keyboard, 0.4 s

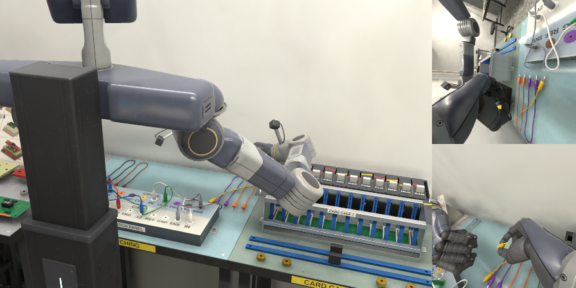R 83 665 1415, -85 53 -3, -3 2 100, 0, tips 14 37 124, 17 56 125, 6 45 63, -10 43 56, -22 42 51. L 15 664 1393, 48 82 30, -56 2 83, 5, tips 18 -32 106, 18 -62 108, 6 -44 74, -10 -40 66, -21 -39 60. Base. Camera 787, 0 39 92, 100 -1 0

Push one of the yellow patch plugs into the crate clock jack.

L> a7 f19 s5 k7 q10 j9 x1
